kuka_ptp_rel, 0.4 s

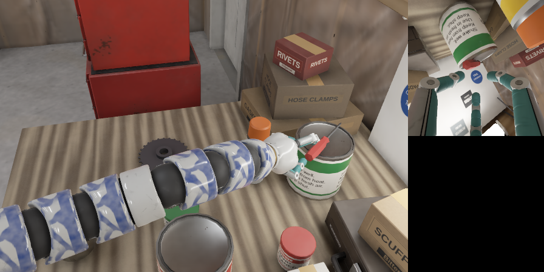R joints 115 13 -26 11 -4 -12 -65, 386 -1102 230, 45 -80 -41, 60 -7 80, 48, tips 0 -32 147, 27 16 146, -27 16 146. Torso joints 770. Camera -178 -731 815, 74 -17 -65, -22 -98 1

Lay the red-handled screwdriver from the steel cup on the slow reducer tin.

PTP_REL {A1 -0.83, A2 -0.46, A3 -0.14, A4 1.30, A5 -0.83, A6 -1.31, A7 -0.31}
GRIP(48.5)
